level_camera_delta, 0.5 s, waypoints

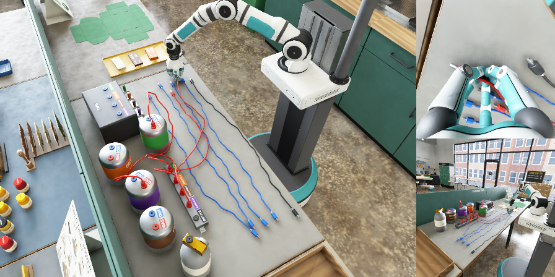R -194 1270 1498, 0 100 0, 18 0 -98, 5, tips 0 -12 147, 8 -2 145, 7 10 147, -3 6 145, -11 -4 147. Base. Camera 1285, 0 78 63, 100 0 0

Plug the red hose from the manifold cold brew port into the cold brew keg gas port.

R500503500500500500495t500503498i498500499m497495497r500498499l504502497
